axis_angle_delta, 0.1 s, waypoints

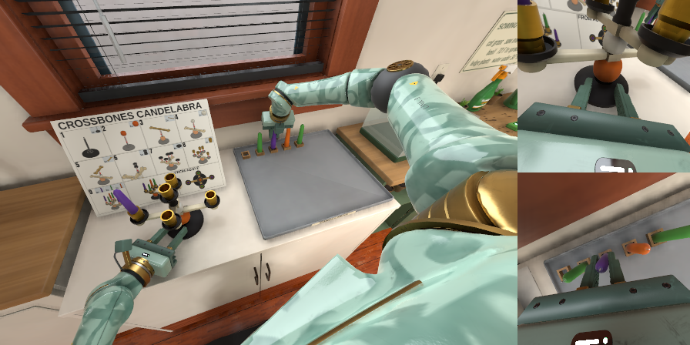R 620 -471 89, 34 -17 -93, -48 -88 -1, 17. L 500 -1 27, 57 -76 -30, -80 -60 0, 41. Base. Head -37 48. Camera 153 -47 551, 54 -40 -74, -60 -80 0

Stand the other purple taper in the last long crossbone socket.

right position: -0.2 1.4 4.0; rotation: -0.31 0.94 0.14 0.6; gripper: 1.3
left position: 0.0 0.1 -0.9; rotation: 0.66 0.73 -0.17 1.6; gripper: 4.0
base: 0.1 0.0 0.0
head: 0.1 0.0
